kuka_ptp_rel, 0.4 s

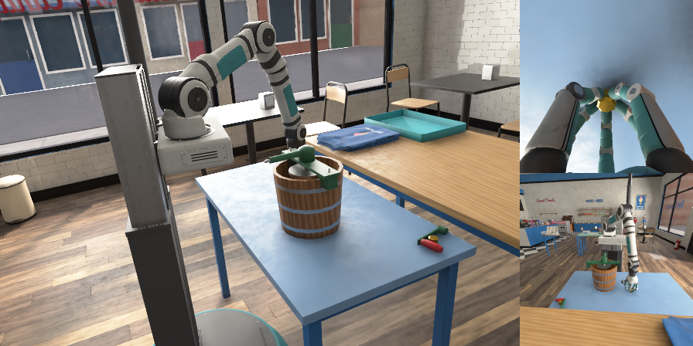R joints -34 62 99 -1 19 -137, 474 282 743, 0 -1 -100, -99 14 0, 23, tips 0 -19 146, 18 -6 146, 12 16 147, -11 16 147, -18 -6 146. Torso joints 764. Base. Camera 38 -1109 1412, 18 91 -37, 97 -23 -10

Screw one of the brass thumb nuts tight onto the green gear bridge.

PTP_REL {A1 0.02, A2 -0.37, A3 0.27, A4 0.00, A5 0.10, A6 -0.02}
GRIP(7.4)
SET_thumb({thumb_x 0.0, thumb_y 4.9, thumb_z -2.8})
SET_index({index_x -6.7, index_y 2.2, index_z -4.8})
SET_middle({middle_x -4.1, middle_y -4.4, middle_z -4.4})
SET_ring({ring_x 3.5, ring_y -5.7, ring_z -4.9})
SET_little({little_x 5.6, little_y 2.1, little_z -5.0})
